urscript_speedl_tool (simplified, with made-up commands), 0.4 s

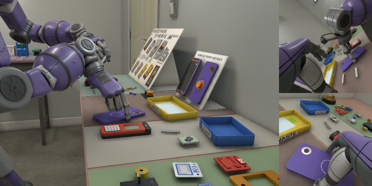R -61 252 739, 20 97 16, 62 0 -78, 52, tips 15 1 125, 15 90 126, 6 45 62, -10 43 56. L -140 131 941, 45 83 -34, -39 52 76, 83, tips 15 2 124, 24 -95 125, 6 -95 125, -10 -40 66. Base. Camera 268, 0 25 97, 100 -1 0

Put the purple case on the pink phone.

right: speedl(in_tool([0.001, -0.001, -0.001, 0.00, 0.00, 0.00]), a=5)
right: rq_move(109)
right: set_thumb([-0.001, -0.032, -0.003])
right: set_index([-0.002, 0.033, -0.002])
right: set_middle([0.000, 0.000, 0.000])
right: set_ring([0.000, 0.000, 0.000])
left: speedl(in_tool([0.000, 0.000, 0.000, 0.00, 0.00, 0.00]), a=5)
left: rq_move(36)
left: set_thumb([0.000, 0.000, 0.000])
left: set_index([0.000, 0.000, 0.000])
left: set_middle([0.000, 0.000, 0.000])
left: set_ring([0.000, 0.000, 0.000])
set_base([0.000, 0.000, 0.000])
